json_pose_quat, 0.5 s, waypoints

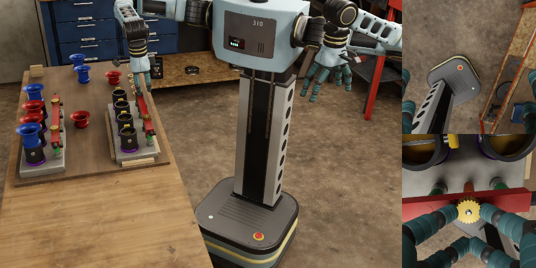R 381 -272 981, -5 5 -100, -77 -64 1, 17, tips 18 -17 130, 19 17 131, -19 5 126, -19 -5 127. L 355 353 1133, 0 0 -100, 87 -50 0, 112, tips 19 66 131, 19 -66 131, -19 -66 131, -19 66 131. Base. Camera 1500 612 1702, -73 -42 -54, -50 86 1
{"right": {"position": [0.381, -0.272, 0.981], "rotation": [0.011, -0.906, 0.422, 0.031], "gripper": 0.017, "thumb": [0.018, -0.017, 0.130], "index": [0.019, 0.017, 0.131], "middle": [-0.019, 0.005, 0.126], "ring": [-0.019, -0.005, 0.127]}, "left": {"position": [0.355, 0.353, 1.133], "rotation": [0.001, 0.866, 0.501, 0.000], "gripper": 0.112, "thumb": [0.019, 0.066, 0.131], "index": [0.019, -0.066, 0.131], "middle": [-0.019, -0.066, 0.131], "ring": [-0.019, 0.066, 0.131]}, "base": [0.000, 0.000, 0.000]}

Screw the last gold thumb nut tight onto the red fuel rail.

{"right": {"position": [0.403, -0.271, 0.981], "rotation": [0.032, -0.464, 0.885, 0.016], "gripper": 0.003, "thumb": [0.018, 0.006, 0.119], "index": [0.019, -0.017, 0.112], "middle": [-0.019, -0.015, 0.114], "ring": [-0.019, 0.016, 0.114]}, "left": {"position": [0.355, 0.352, 1.133], "rotation": [-0.001, 0.868, 0.497, -0.001]}, "base": [0.001, 0.000, -0.001]}
